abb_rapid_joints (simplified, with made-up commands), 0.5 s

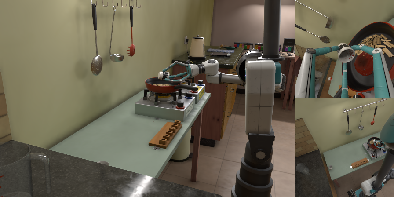R joints 135 127 -132 112 -40 35 -77, 508 -443 1004, 87 47 -16, -14 -8 -99, 45, tips 0 -28 199, 25 15 199, -25 15 199. Torso joints 263. Camera 142 1017 1357, 29 -90 -31, -95 -31 1
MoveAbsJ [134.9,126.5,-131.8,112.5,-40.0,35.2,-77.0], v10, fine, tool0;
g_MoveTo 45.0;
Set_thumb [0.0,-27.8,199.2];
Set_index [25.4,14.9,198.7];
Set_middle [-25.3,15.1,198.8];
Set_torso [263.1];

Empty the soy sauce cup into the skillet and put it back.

MoveAbsJ [139.7,130.3,-135.0,112.0,-37.4,36.6,-81.7], v40, fine, tool0;
g_MoveTo 30.1;
Set_thumb [0.0,-18.1,197.2];
Set_index [10.4,7.1,194.3];
Set_middle [-10.4,7.3,194.4];
